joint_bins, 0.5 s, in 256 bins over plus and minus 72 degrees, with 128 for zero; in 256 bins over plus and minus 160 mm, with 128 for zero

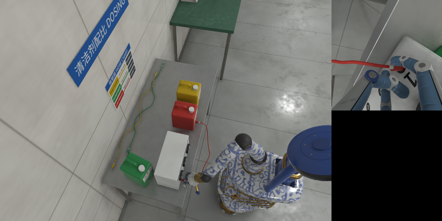R joints -20 23 24 116 -60 32 89, 494 258 853, 50 0 -87, 87 0 50, 28, tips 0 28 101, 19 7 144, -17 7 144. Torso joints 426. Base. Camera 378 707 2559, 21 -48 -85, -95 -29 -8

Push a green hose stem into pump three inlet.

128 128 128 128 128 128 128 82 128 128 129 133 134 131 122 134 131 128 128 128 128
